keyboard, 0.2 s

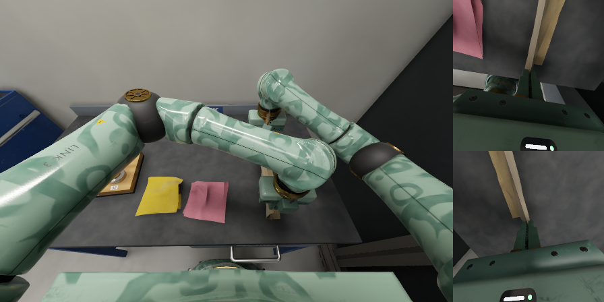R 126 415 374, 0 100 -1, -100 0 2, 2. L 129 416 139, 0 100 0, 100 0 -3, 3. Base. Head 0 52. Camera 1343, 0 79 62, 100 0 0

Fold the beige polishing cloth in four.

R> a15 f14 x1 L> a16 f15 x1
